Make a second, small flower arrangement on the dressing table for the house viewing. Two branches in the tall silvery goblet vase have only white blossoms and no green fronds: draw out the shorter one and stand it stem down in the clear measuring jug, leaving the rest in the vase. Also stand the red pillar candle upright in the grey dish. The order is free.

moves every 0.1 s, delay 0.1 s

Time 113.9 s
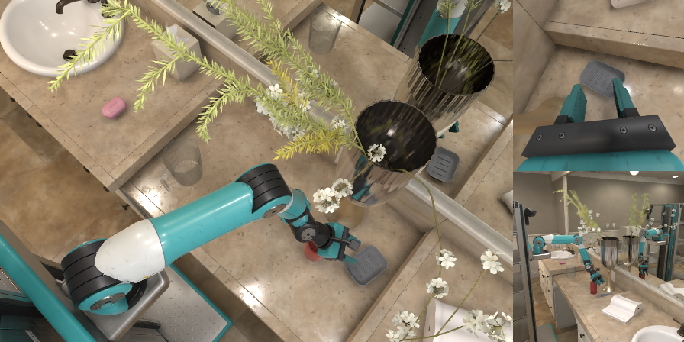C567 R570783306578558476470500405063e503683319

R461487512499504500521
R461493512499504500500
R461501513500504500500
R463508512500504500500
R470515509500504500500
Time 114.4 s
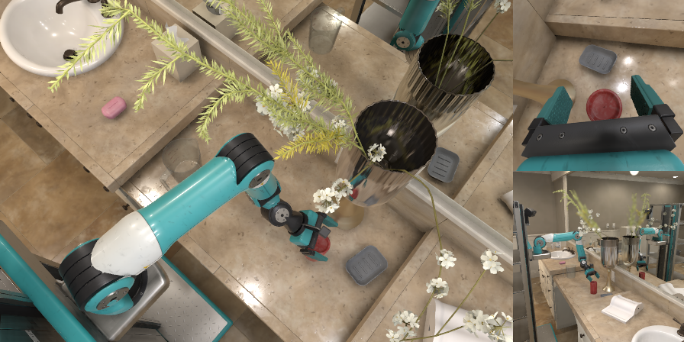C567 R551779312576558471464500407094e495679330

R477517507500503500500
R485514504
R491509503500501500500
R496504501
hold
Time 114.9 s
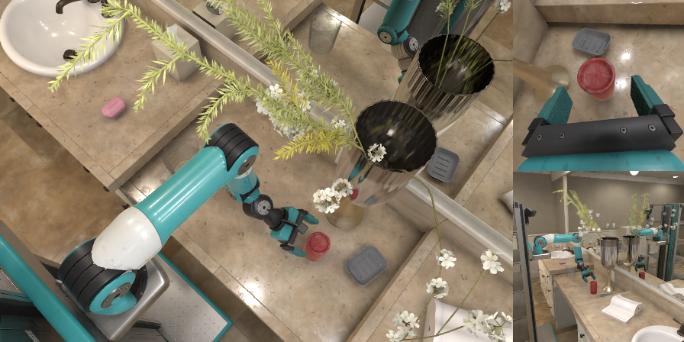C567 R540786315575558468460500408094e489687339

hold
hold
R505506499
R510512497499500500500
R515518495
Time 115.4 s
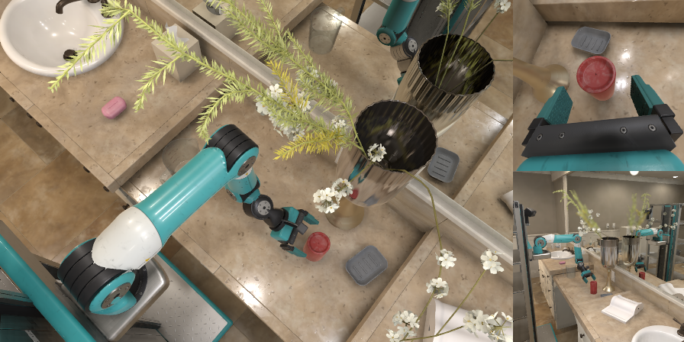C567 R541787315575558467460500408094e489688338

R517520495
R516519495
R513515496
R510511496
R507508497
